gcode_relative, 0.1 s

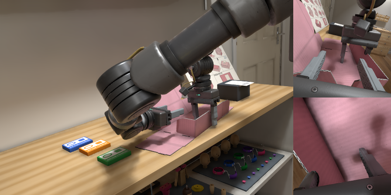R 487 -19 17, -6 0 -100, 100 1 -6, 69. L 538 102 86, 3 -100 -7, -100 -3 0, 65. Base. Camera -101 793 384, 72 -65 -25, -68 -72 -9

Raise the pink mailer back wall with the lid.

T1 G91 G1 X0.0 Y0.0 Z0.0 A0.0 B0.0 C0.0 S68.3
T2 G91 G1 X0.3 Y-0.5 Z-0.3 A-0.1 B-0.3 C-0.1 S65.8
